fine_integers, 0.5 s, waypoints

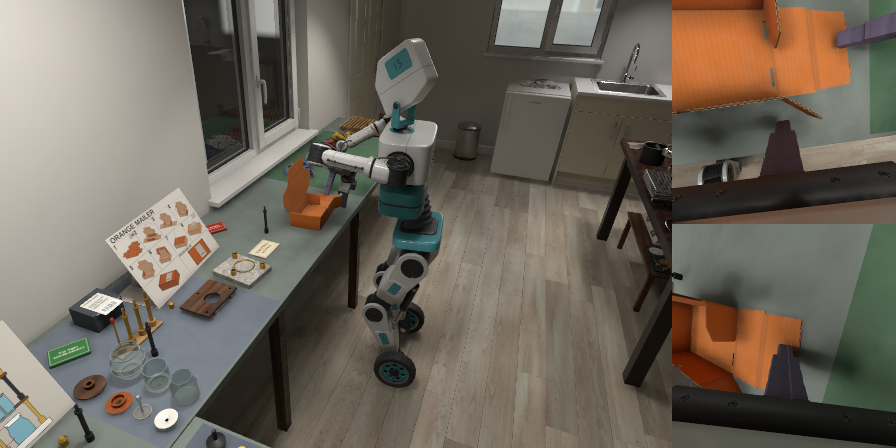R 467 -259 17, 15 56 -82, -3 -82 -57, 0. L 337 -120 37, 15 -24 -96, -2 -97 24, 0. Base. Camera -145 1741 1064, 23 -83 -51, -96 -27 1
46730,-25893,1666,-25318,989,-1779,0,33662,-12025,3708,28945,-91,2211,0,0,0,0

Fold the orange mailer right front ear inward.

46812,-25814,380,-25458,949,-1865,0,35858,-16182,2892,28913,-113,2227,0,0,0,0
